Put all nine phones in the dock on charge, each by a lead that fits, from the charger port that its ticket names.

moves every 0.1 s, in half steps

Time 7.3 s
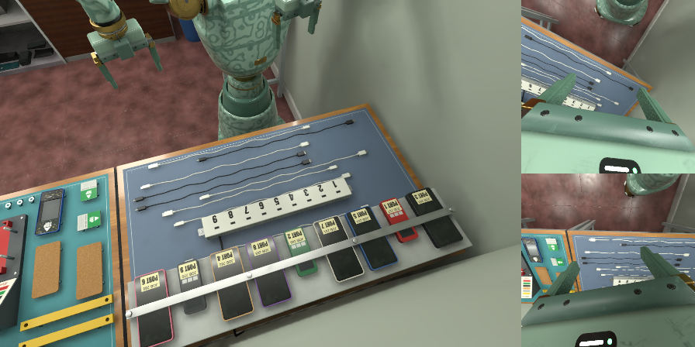C563 R418628389500600501586500552110e381572451 L522627424500600500586500552110e573578476

hold
R500494502 L500494502
R500482502e496486502 L500480504e493474509
R498466504e496466504 L498466504e487454515
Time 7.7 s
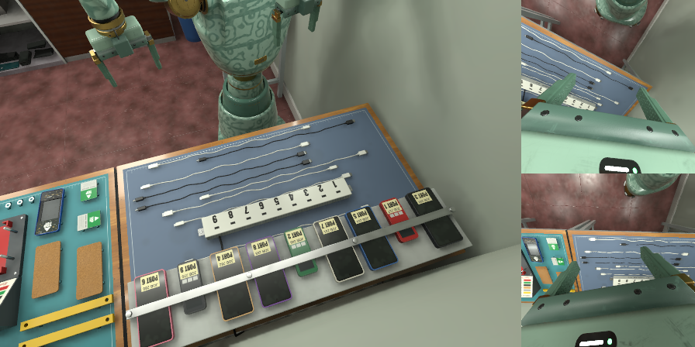C563 R418625389500600501586500552110e381570451 L522624425500600500586500552110e572576477

R497452506498500500500e499452506 L498452504498500500500e484446517
R498446504e502452504 L498446504e485448515
R500452500e504452502 L502452500e487454511
R502460498e504454500 L502460500e489460507
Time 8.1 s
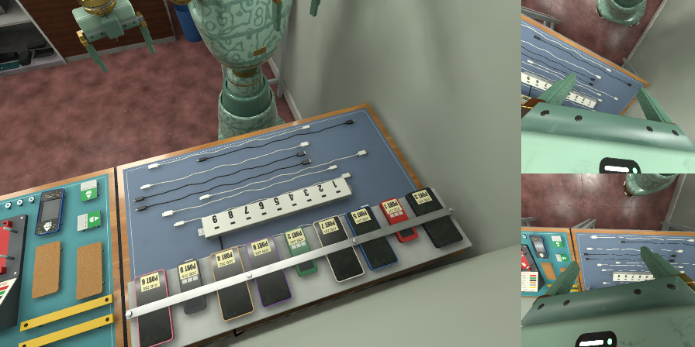C563 R417614390500600500586500552110e381560453 L521613425500600499586501552110e569564481

R502462500e498460498 L500462500e491462505
R500458500e500456500 L500460500e491462505
R500460500e502454500 L500462500e491462505
R502462500e502456498 L502462500e491462505
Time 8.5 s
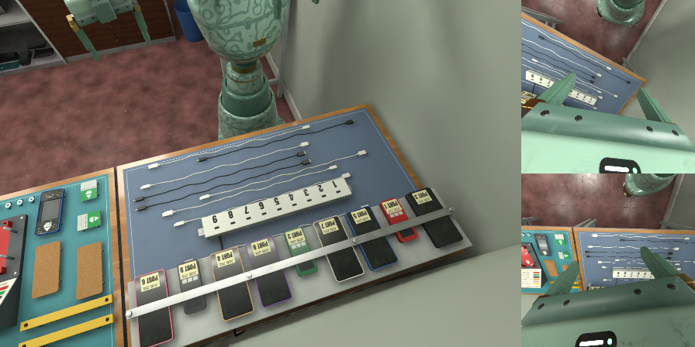C563 R418606389500600500586500552110e382550452 L521604425500600499586501552110e567556482

R502466500e500460496 L502466500e494466503
R500476500e497466494 L500476500e496472500
R500490500502500500500 L500490500502500500500
hold
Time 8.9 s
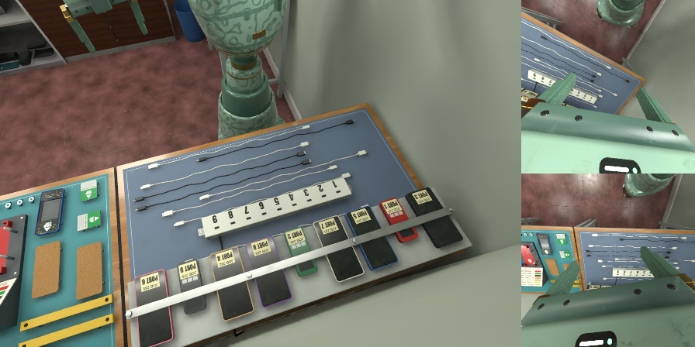C563 R418602389500600501586499552110e381543451 L521601425500600500586500552110e566550482

R500500498500500500500
hold
hold
hold
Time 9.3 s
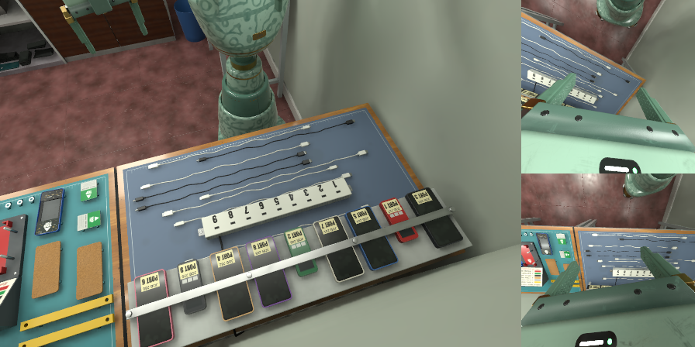C563 R418602389500600501586500552110e381543451 L522600425500600500586500552110e566550482

R500498502 B501499499
B504497498
B507494496
B510491494
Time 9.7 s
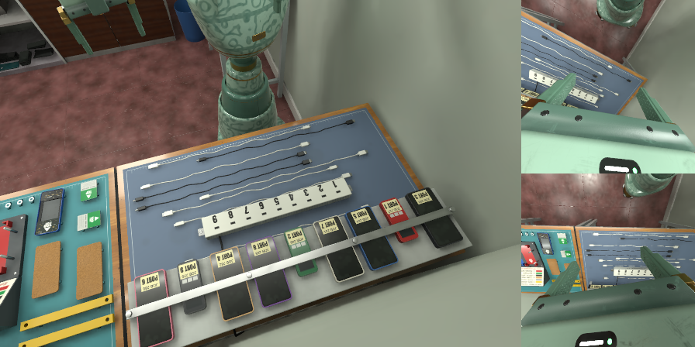C563 R416601387500600501586500551110e381543450 L520600422500600500586500551110e565550480

B513489493
B516487492
B518485491
B520483489
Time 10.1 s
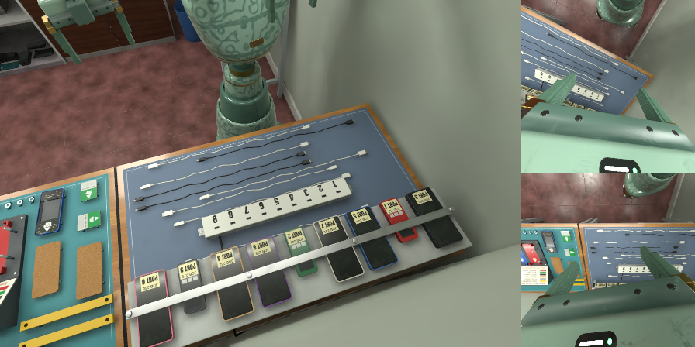C563 R411602379500600501587500549110e378543444 L516600411500600500587500549110e563550469

B522481488
B524480487
B526478486
B528477485
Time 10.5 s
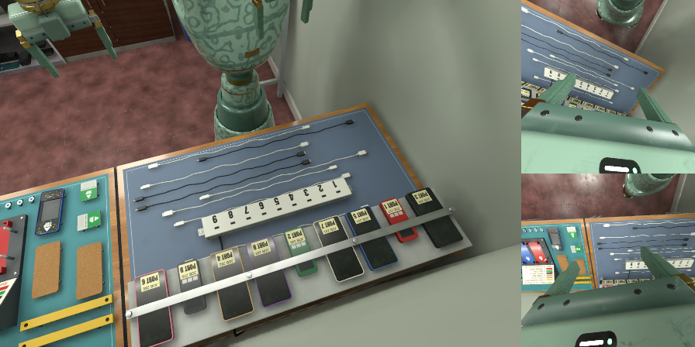C563 R403602368500600501589500545110e373543434 L509600396500600500589500545110e559550452

B529476484
B529475484
B529475484
B530475484
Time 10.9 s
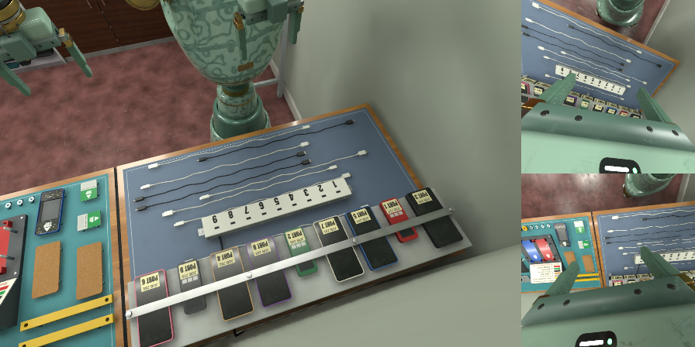C563 R393602355500600501591500540110e366543423 L500600377500600500591500541110e553550432

B530474483
B530474484
B530475484
B529476484
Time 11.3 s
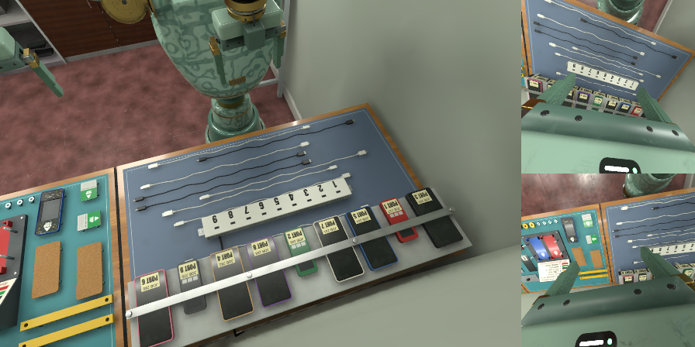C563 R382602342500600501593500536110e358543412 L490600359500600500593500536110e545550411

B527477485
B526478486
B524480487
B522481488
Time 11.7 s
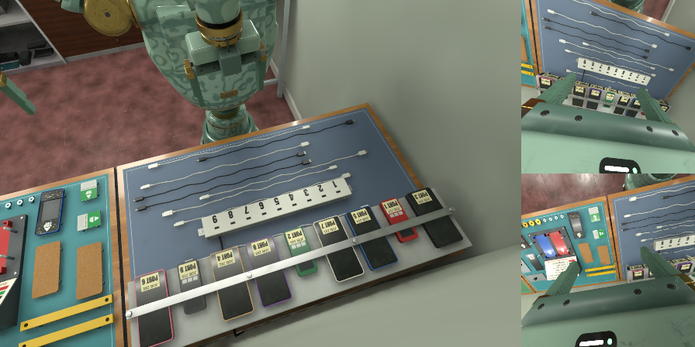C563 R372602332500600501595500532110e351543402 L481600344500600500595500532110e538550393

B520483489
B518485490
B516487492
B513489493
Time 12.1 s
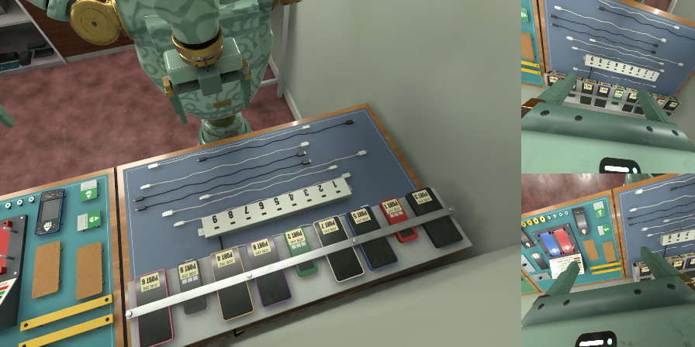C563 R365602325500600501596500529110e346543396 L475600335500600500596500529110e532550381

B510492494
B508494496
B505496498
hold
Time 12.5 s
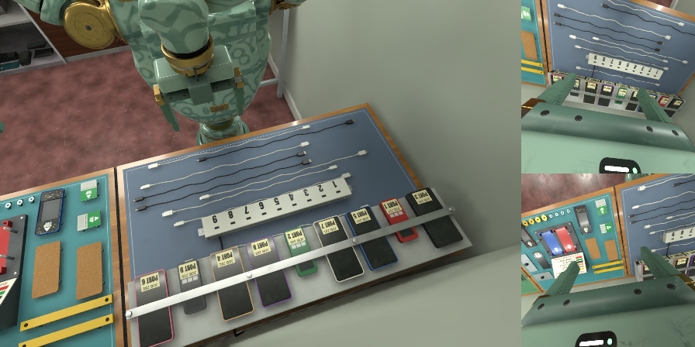C563 R363602323500600501596500528110e344543393 L472600331500600500596500528110e530550376

hold
hold
hold
L500500498
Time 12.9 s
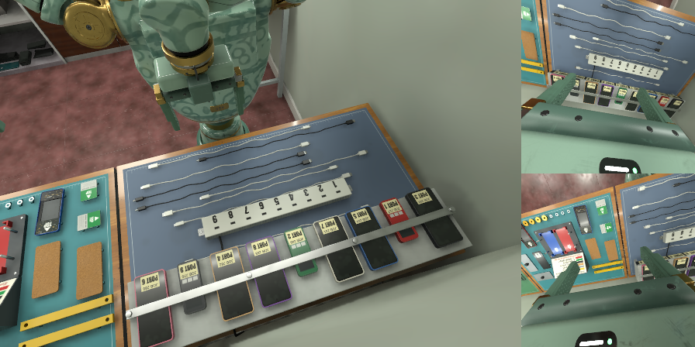C563 R363602323500600501596500528110e344543393 L472600331500600500596500528110e530550376

hold
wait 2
E503501
E521506
E550515
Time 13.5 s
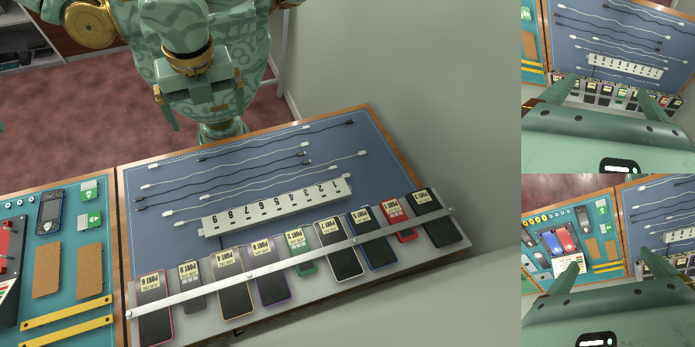C563 R363602323500600501596500528110e344543393 L472600331500600500596500528110e530550375

E577523
E589526
E578523
E550514
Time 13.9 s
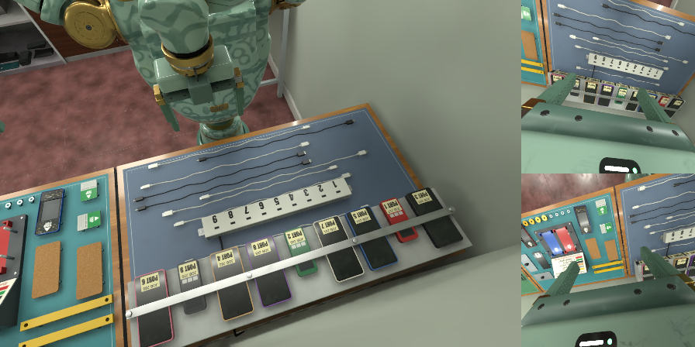C563 R363602323500600501596500528110e344543393 L472600331500600500596500528110e530550375

hold
hold
hold
hold
hold
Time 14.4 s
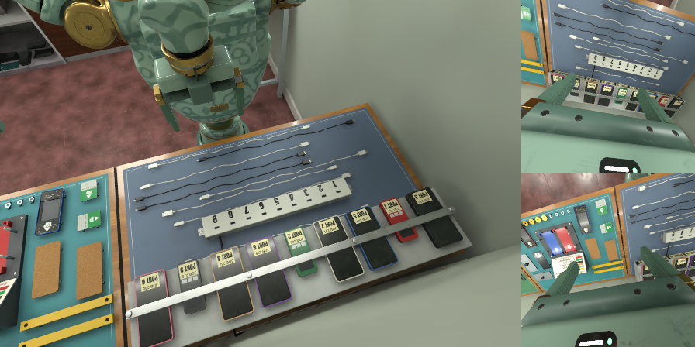C563 R363602323500600501596500528110e344543393 L472600331500600500596500528110e530550375

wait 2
R499504502
R495512503501502496500
R493522502502504494500e474530497
R491536502503506490500e462546493
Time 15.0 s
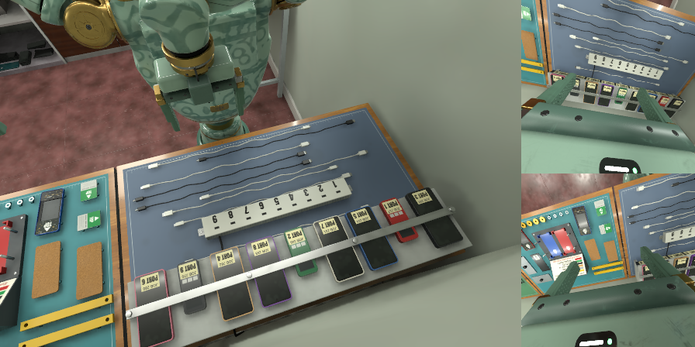C563 R362604324503600501596497527110e341546393 L472600331500600500596500528110e530550375

R491550502503506488500e457558492
R498560501504504487500e453572489
R509570498504504485500e454586480
R523578494507504483500e458598471
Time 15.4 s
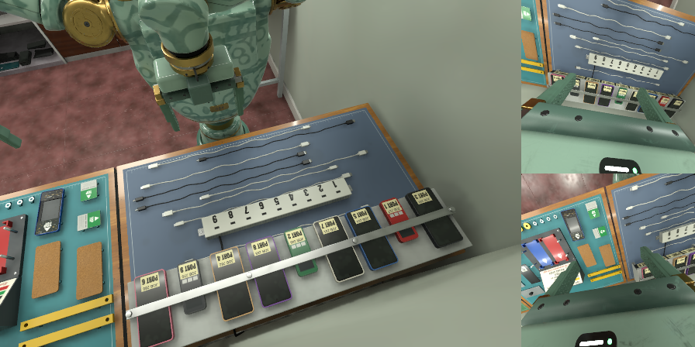C563 R362617323513599504596486523110e331562390 L472600331500600500596500528110e530550375

R538582490507500483500e465610463
R556584487504496485500e475616457
R575580486504494487500e491614445
R590572482502492486500e503608438
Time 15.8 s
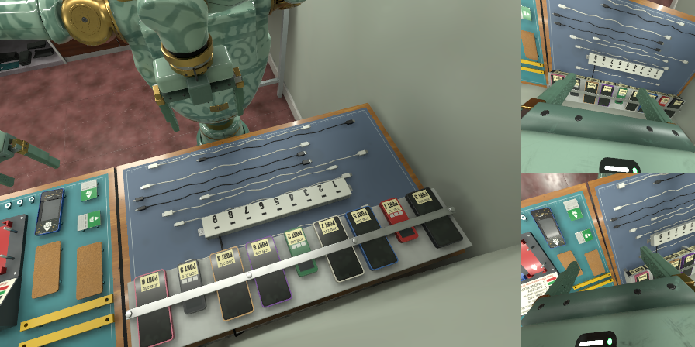C563 R374636321525597509594474524110e326587380 L472600331500600500596500528110e530550375

R603562482499488487500e519606433
R613548482499486489500e533596428
R616536486496486491500e543586431
R615524489495486490500e550570435
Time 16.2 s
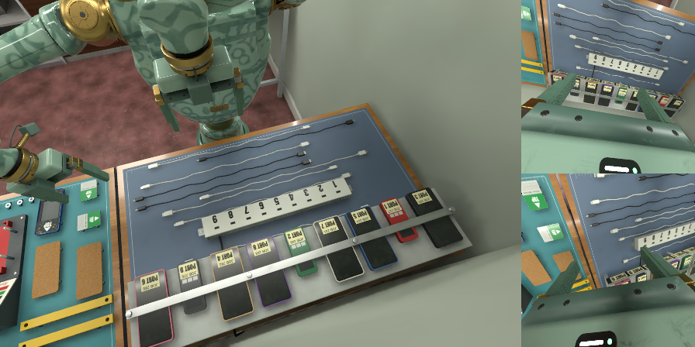C563 R398647317531594511588467533110e333608364 L472600331500600500596500528110e530550375

R608514493494486492500
R597506496491486493500
R583500501491488495500
R566496502493492496500
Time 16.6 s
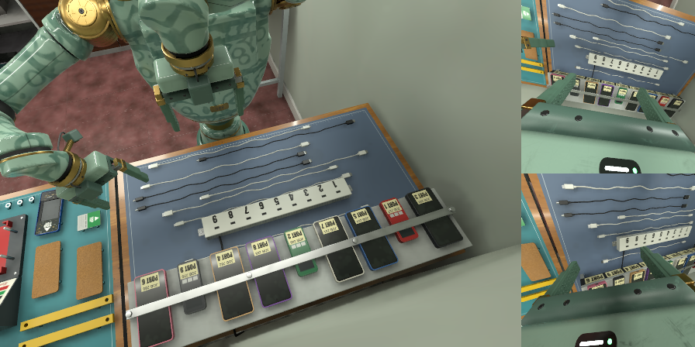C563 R419649316535593509583465544110e344618352 L472600331500600500596500528110e530550375

R545496503497494497500
R524498503
R510498503499500498500
hold
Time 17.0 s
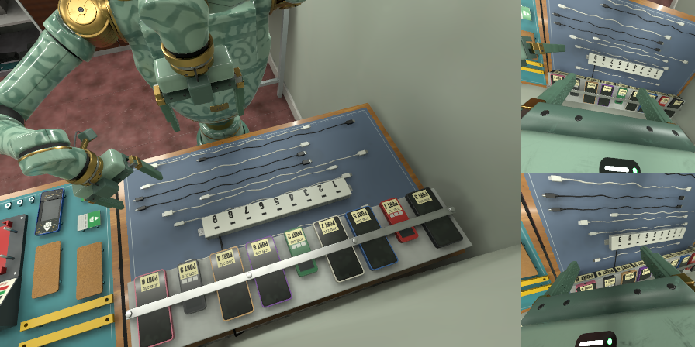C563 R426649317536593509581464546110e348620349 L472600331500600500596500528110e530550375

hold
hold
hold
L504502501
L514510502501502502500e519516493
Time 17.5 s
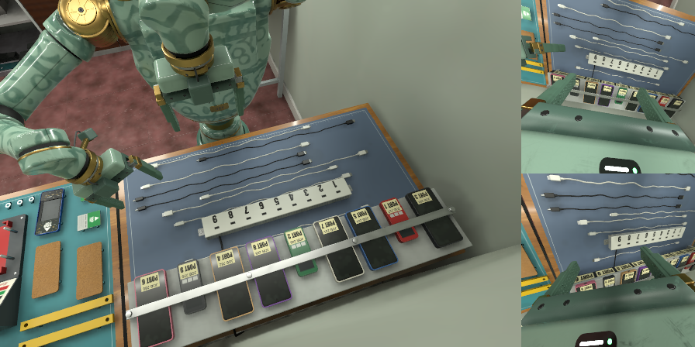C563 R426649317536593509581464546110e348620349 L473601331500600500596500528110e530550375

L528522504505506504500e539532488
L544532506507510506500e556548485
L559544506508510509500e573566485
L570554510506510508500e584582491
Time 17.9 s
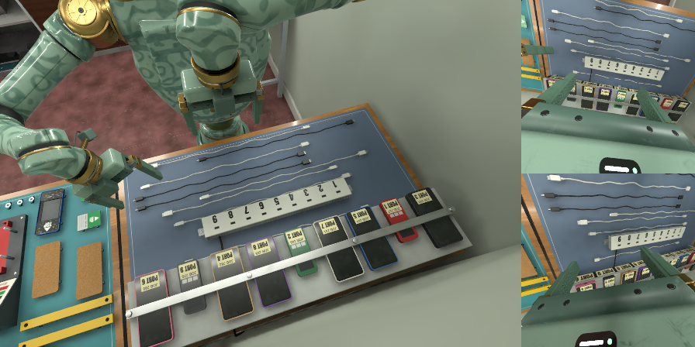C563 R426649317536593509581464546110e348620349 L482608332495600505597504522110e542561373

L582564511504508509500e593594502
L592572512502506509500e596608513
L601578517498504506500e594616529
R500500500 L608582523495500503500e589614546
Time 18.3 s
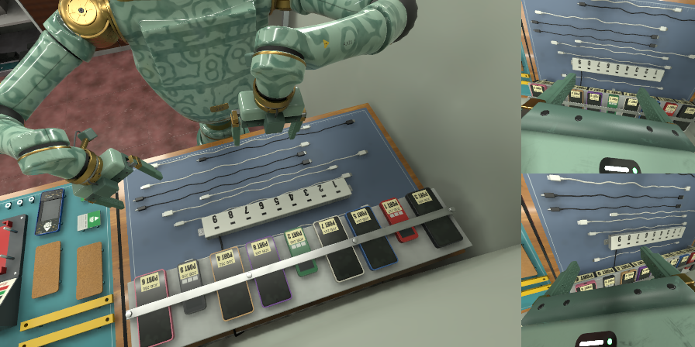C563 R426649317536593509581464546110e348620349 L502623334489599505598510517110e563584376

L613580528494494498500e582606563
L613576534491492493500e572594575
L607568541491490489500e562580582
L599558545493490488500e550562581
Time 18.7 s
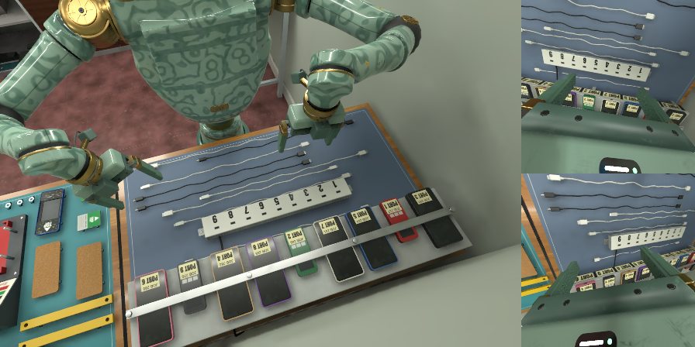C563 R426649316536593509581464546110e348620349 L526640341492600498597508522110e580605392

L586548541496490486500e537544573
L569536536496492484500e527530560
L550522529498494487500e518518545
L530512519e509510526
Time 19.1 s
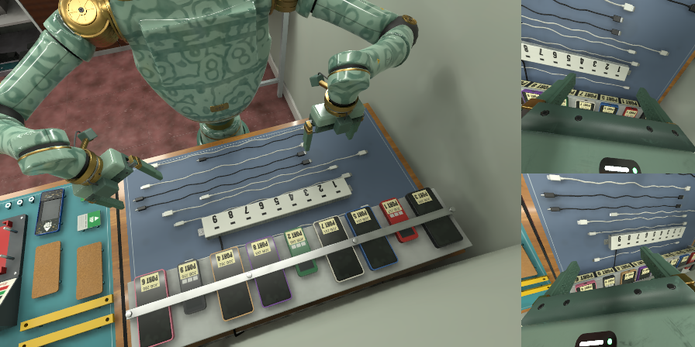C563 R426649316536593509581464546110e348620349 L542648349502600495596500528110e586613406

L512504508499500496500
hold
hold
hold
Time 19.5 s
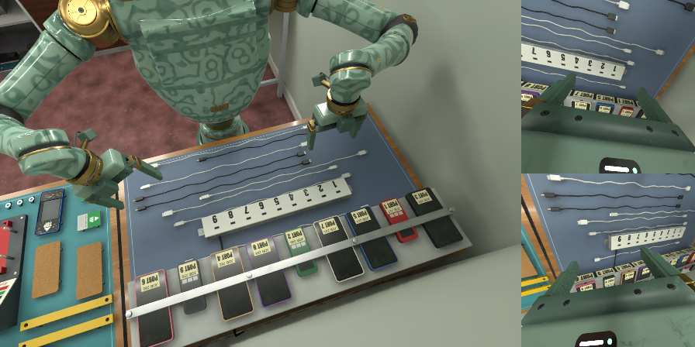C563 R426649316536593509581464546110e348620349 L544649350504600494596498528110e586613407

R509512496498488506460 L507512496505512497460
R519524493494476513460 L517524492508524494460
R521526491494470515460 L517528490509530490460
R517522492494468515471 L514522494512532489466
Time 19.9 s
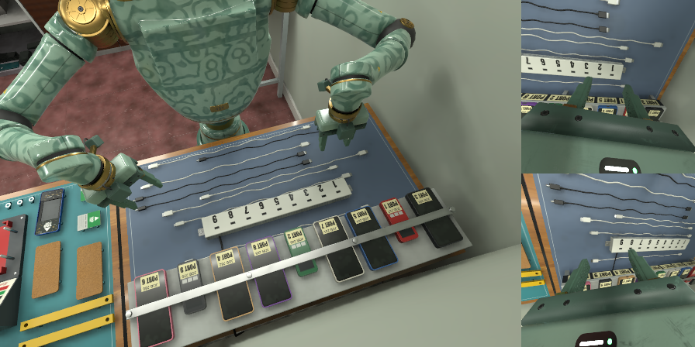C563 R429653315528595511575471559062e354622345 L546653349508600498599493514053e585616406

R512520495493466517500 L512518495512534489500
R512518495493466517500 L512516495509534490500
R512516493493466517500e542508477 L512518495509534490500
R512516493493466517500 L512518493512534489500e492498483
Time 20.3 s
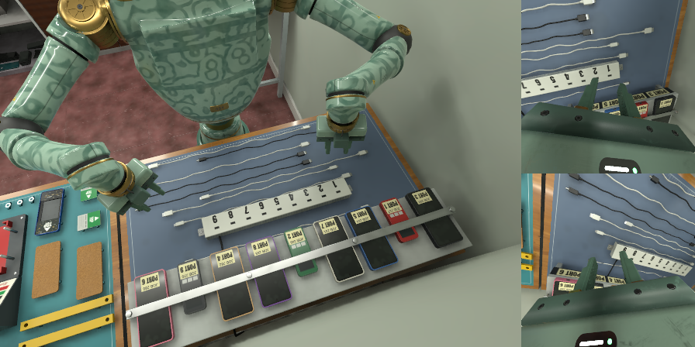C563 R432657314513599511560483578041e363623339 L549657347516599503598485487036e583618403

R512518493493468517500 L510516493512534489500e494488484
R512518493493468517500 L510514495510534488500e495494488
R514516496493466517500 L512516495510532488500e495500490
R514516496493466517500 L514518496512532489500e495498488
